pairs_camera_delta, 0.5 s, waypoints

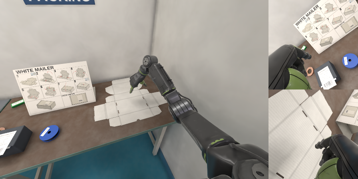R 27 -6 720, 15 46 87, -91 41 -6, 72, tips 15 -12 123, 16 106 124, 6 44 74, -10 40 66, -22 39 60. L -509 70 235, 0 77 64, 31 61 -73, 72, tips 15 12 123, 16 -105 124, 6 -44 74, -10 -40 66, -22 -39 60. Base. Head -18 40. Camera 1427, 0 -77 -64

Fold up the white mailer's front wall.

R: position x=+7 y=+7 z=-16 rotation rx=-9.8 ry=-2.6 rz=+7.8 grip=+1 thumb thumb_x=+0 thumb_y=+0 thumb_z=+0 index index_x=+0 index_y=+0 index_z=+0 middle middle_x=+0 middle_y=+0 middle_z=+0 ring ring_x=+0 ring_y=+0 ring_z=+0 little little_x=+0 little_y=+0 little_z=+0 | L: position x=+0 y=+0 z=+0 grip=-1 thumb thumb_x=+0 thumb_y=+0 thumb_z=+0 index index_x=+0 index_y=+0 index_z=+0 middle middle_x=+0 middle_y=+0 middle_z=+1 ring ring_x=+0 ring_y=+0 ring_z=+0 little little_x=+1 little_y=+0 little_z=+0 | base forward=+0 left=+0 turn_left=+0.0
